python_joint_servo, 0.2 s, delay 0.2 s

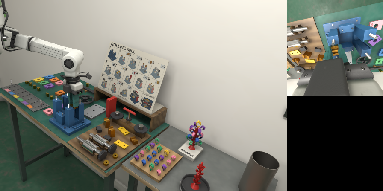R joints -71 78 106 118 -72 -80 121, 671 56 143, 1 -2 -100, -15 99 -2, 23. Torso joints 565. Base. Camera 180 -851 741, 66 60 -46, 71 -69 12
arm.servo_j([-1.231, 1.358, 1.858, 2.052, -1.252, -1.402, 2.119])
arm.gripper.move(0.023)
torso.move(0.565)
base.move(0.000, 0.000, 0.000)

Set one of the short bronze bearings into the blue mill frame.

arm.servo_j([-1.241, 1.348, 1.852, 2.053, -1.242, -1.436, 1.992])
arm.gripper.move(0.039)
